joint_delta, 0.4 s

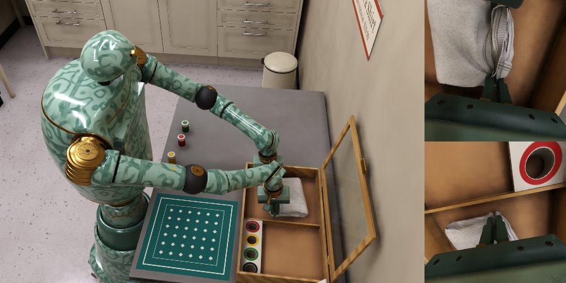R joints 76 -5 -91 26 97 -78 -33, 622 -67 27, 14 -2 -99, -99 0 -14, 7. L joints 65 7 -66 49 82 -84 -29, 601 63 27, 14 -17 -98, -99 0 -14, 8. Torso joints 352. Base. Camera 500 -915 1261, -9 69 -72, 99 11 -1

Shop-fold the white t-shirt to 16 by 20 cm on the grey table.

R504521496545494497527497 L501506500514497496514497 B500500500
